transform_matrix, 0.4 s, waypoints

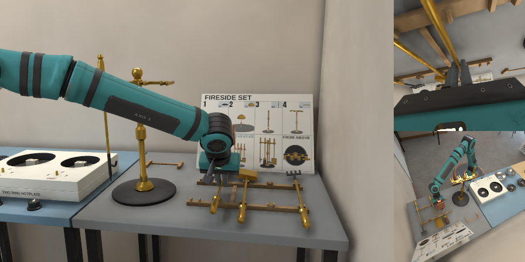R 636 -668 40, 56 6 -83, -10 99 0, 7. Base. Camera -295 -881 425, 93 29 -23, 29 -96 -2
matrix: -0.822 -0.104 0.560 0.636 -0.084 0.995 0.061 -0.668 -0.563 0.004 -0.826 0.040; gripper: 0.007
base: 0.000 0.000 0.000

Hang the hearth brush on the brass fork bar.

matrix: -0.814 -0.081 0.575 0.634 -0.055 0.996 0.064 -0.666 -0.578 0.020 -0.816 0.072; gripper: 0.000
